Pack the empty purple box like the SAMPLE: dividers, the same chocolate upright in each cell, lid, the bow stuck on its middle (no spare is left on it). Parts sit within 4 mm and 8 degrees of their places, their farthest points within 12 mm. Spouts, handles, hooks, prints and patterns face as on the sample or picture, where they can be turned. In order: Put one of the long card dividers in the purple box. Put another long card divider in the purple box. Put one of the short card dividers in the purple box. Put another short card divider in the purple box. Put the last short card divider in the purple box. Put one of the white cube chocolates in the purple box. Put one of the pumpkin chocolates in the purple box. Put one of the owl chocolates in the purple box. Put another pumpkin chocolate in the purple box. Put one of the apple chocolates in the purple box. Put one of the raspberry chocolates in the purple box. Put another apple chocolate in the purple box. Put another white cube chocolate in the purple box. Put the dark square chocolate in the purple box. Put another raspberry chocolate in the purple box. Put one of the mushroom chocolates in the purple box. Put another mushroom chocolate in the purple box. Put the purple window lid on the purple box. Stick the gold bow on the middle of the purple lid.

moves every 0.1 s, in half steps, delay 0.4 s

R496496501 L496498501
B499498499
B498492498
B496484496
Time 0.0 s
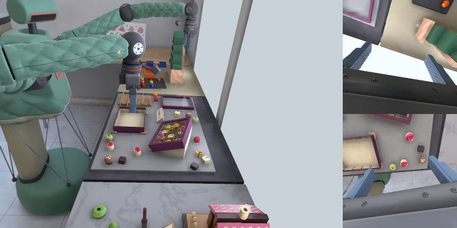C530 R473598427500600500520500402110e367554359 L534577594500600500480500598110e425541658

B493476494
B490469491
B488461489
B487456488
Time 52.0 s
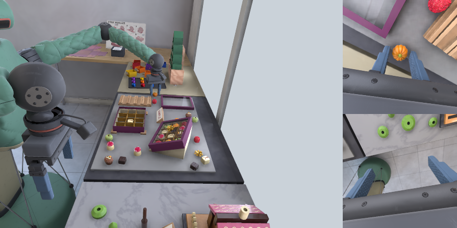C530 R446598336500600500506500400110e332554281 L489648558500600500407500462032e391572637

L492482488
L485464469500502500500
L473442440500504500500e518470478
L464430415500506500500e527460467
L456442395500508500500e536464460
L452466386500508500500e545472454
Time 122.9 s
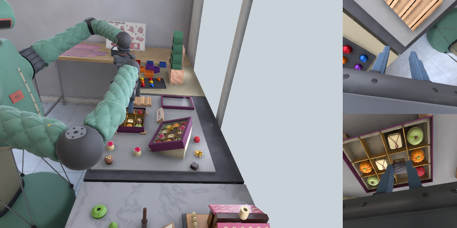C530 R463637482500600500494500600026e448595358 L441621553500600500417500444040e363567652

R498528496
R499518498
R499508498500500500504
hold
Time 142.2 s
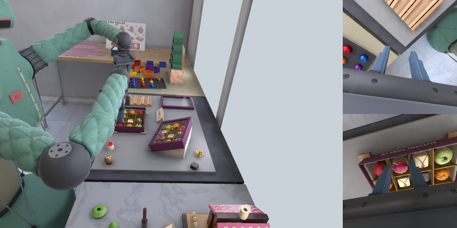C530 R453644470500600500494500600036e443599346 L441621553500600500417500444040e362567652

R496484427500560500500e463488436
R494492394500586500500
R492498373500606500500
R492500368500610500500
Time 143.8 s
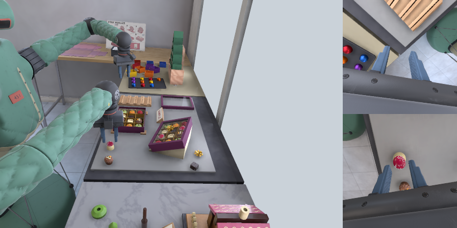C530 R451641423500600500597500522036e410596305 L441621553500600500417500444040e362568652

R497522499
R497520499
R497514499
R499506498502500499490
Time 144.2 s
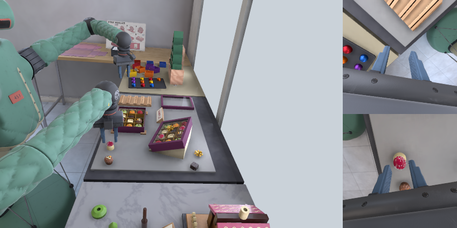C530 R451642423500600499597500523036e410596305 L441621553500600500417500444040e362568652

hold
R498496501
hold
hold
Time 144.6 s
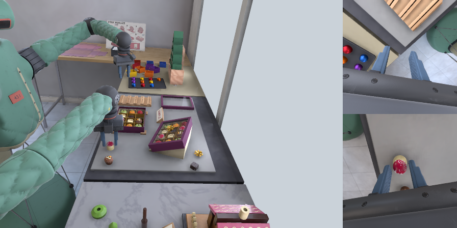C530 R451646423500600499597500523036e410599305 L441621553500600500417500444040e362568652

hold
hold
hold
hold
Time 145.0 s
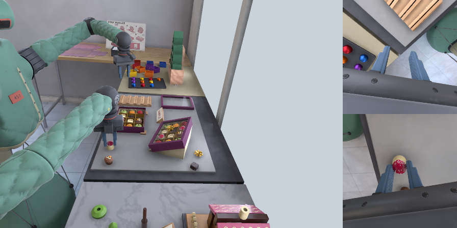C530 R451646423500600500597500523027e410599304 L441621553500600500417500444040e362568652

hold
hold
R505480515
R513460536500502500500
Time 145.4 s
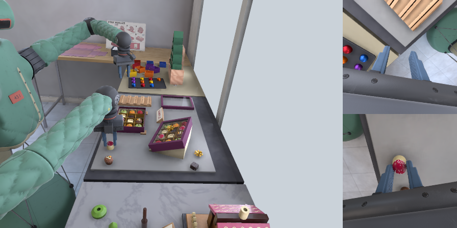C530 R451646423500600500597500523027e410599304 L441621553500600500417500444040e362568652

R526438569500506500500
R537432596500508500500e585462590
R544444621500510500500
R546470629500512500500
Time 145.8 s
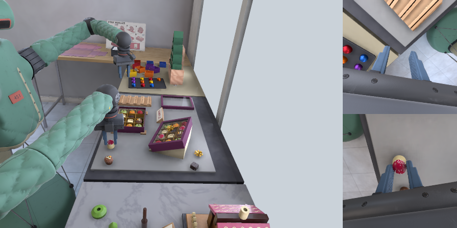C530 R452643426500600500597500523027e411598305 L441621553500600500417500444040e362568652

R547490631500512500500
R548498628501510497500e580494626
R545508622501510497500e569498620
R543514613502510499500e558502616
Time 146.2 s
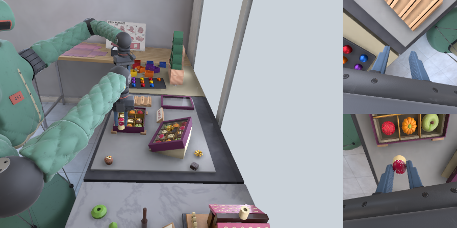C530 R460632446500600500599500517027e427591322 L441621553500600500417500444040e362568652

R532518585502508499500e541514591
R521512552e524512555
R509506520e512512530
hold
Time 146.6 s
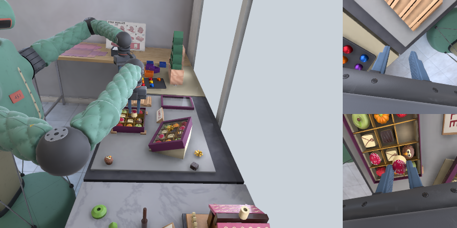C530 R470632473500600499600500509027e443589347 L441621553500600500417500444040e362567652

R498498496
hold
R497500499
R497512499
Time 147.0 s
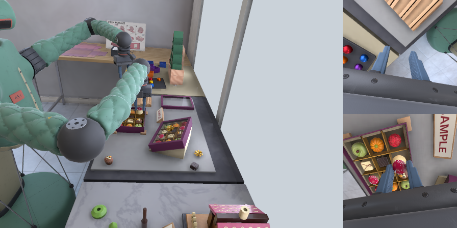C530 R474635483500600500600500506027e449590359 L441621553500600500417500444040e362567652

R498526496500502500500
R498534496
R498534496
R499524498
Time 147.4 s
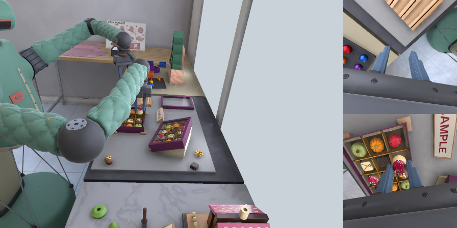C530 R474636483500600500600500506027e449590359 L441621553500600500417500444040e362568652

R499514498500500500503
hold
hold
hold
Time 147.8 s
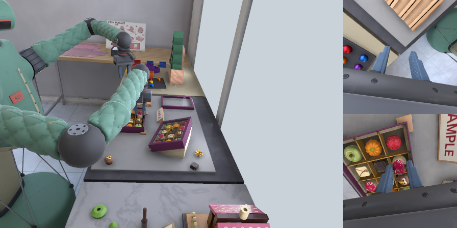C530 R474643483500600500600500505027e449594359 L441621553500600500417500444040e362568652

hold
hold
hold
hold
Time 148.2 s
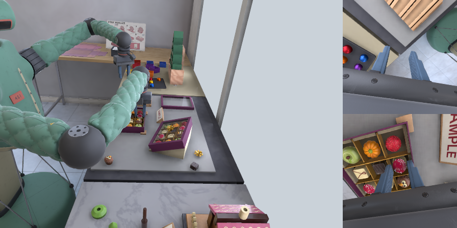C530 R474644483500600500600500506030e449595359 L441621553500600500417500444040e362568652

hold
hold
hold
hold
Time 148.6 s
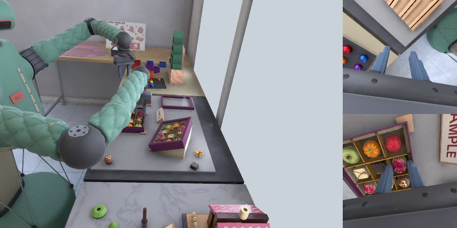C530 R474644483500600500600500505030e449595359 L441621553500600500417500444040e362568652

R496494497 L513496500500486500530
R495488498 L534496502500468500500
R496476497 L566498504500438500500e544478477
R500468500 L594498506500412500500e558472468
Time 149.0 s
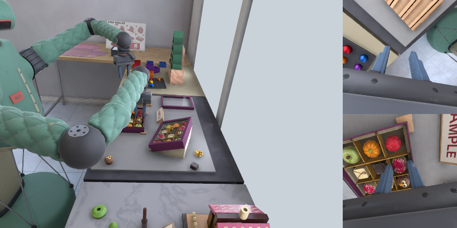C530 R474644483500600500600500505030e449595359 L441621553500600500417500444040e362568652

R512466506 L613496508500394500500e570472460
R527474518500500500540 L618498510500388500500e571472455
R556482538 L621496511502386499500
R583490553 L621496511501386497500
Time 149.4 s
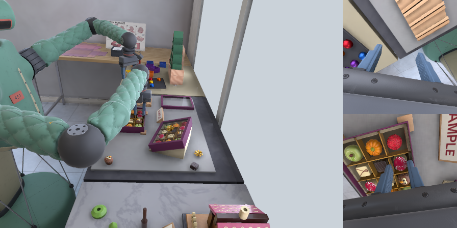C530 R474641482500600500600500505030e449594359 L451621554500600500438500421070e366566650

R602496565e528502595 L623500512501384497500e580476440
R609498570e528500604 L623510512502384499500e581480437
R614500572e526504614 L622532510502384499500e587492432
R611506571e521512618 L617560508501388497500e590512433
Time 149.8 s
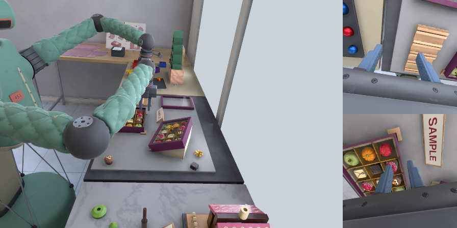C530 R482637488500600500600500506040e451591364 L476621557499600500513500401070e379559641

R608518568e516518621 L613578508501394497500e590524433
R599526563e512522618 L604584508501402497500e588534434
R573526545e507522594 L576570506499428498500e571532444
R543518526 L547542502499454498500e550530461
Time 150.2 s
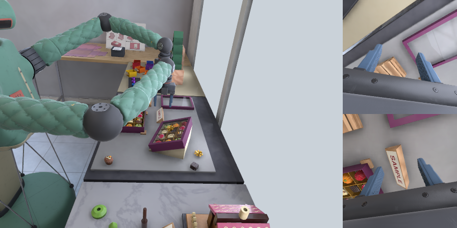C530 R505637503499600500600501506070e456590384 L501626559499600500581501442070e394555630

R518504509 L520514499501476497500
hold
hold
hold
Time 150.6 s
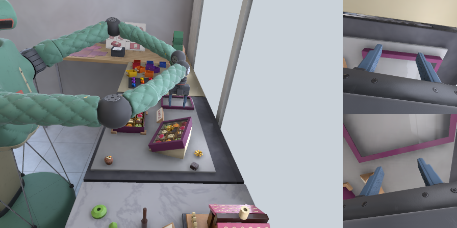C530 R523643515499600499600501505070e458592404 L521642561499600499600501499070e408559618

hold
hold
R499498498 L500496496
L499496494
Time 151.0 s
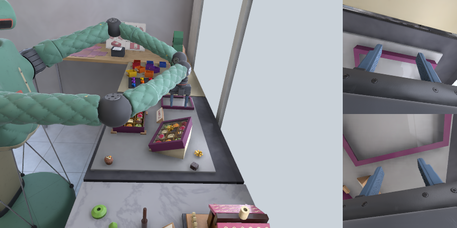C530 R525643515500600500600500506070e458593407 L522643561500600500600500506070e410560617

hold
hold
hold
R499508498500498500500 L497506499
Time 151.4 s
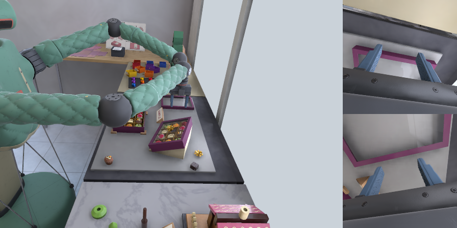C530 R525643516500600500600500505070e458593407 L523643561500600500600500506070e410560617

R499518498 L497518499
R499526498 L497524499
R497524499 L498524496
R496516502 L497516495
R497508504 L498508492
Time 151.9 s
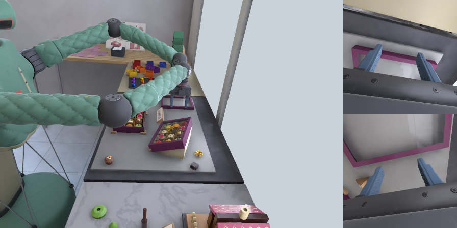C530 R525645516500600500600500506070e458593407 L522645561500600500600500506070e411560616

R497500504 L498500492
R497498504 L497498490
R498496505 L497496490
R498496505
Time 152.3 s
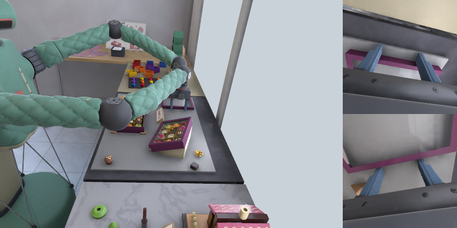C530 R525650516500600500600500506070e458596407 L522650560500600500600500506070e411562616

L499496494
hold
hold
hold
